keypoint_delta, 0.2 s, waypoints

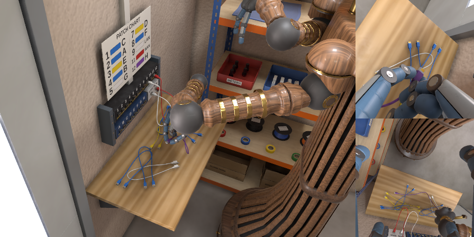R 384 662 1341, 13 97 -21, -71 -5 -70, 195, tips 0 -110 179, 109 0 179, 0 109 179, -109 0 179. L 22 1048 1043, -39 82 -42, -45 -57 -69, 0, tips 0 -21 148, 12 2 180, 0 24 105, -16 2 181. Base. Camera 1254, 3 66 75, 100 -5 0

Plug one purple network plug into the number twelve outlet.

R500500501501500498500499499t500500500i500500500m500500500r500500500 L557440538461497547466497544t500495493i487500493m500501506r512500494 B500500500
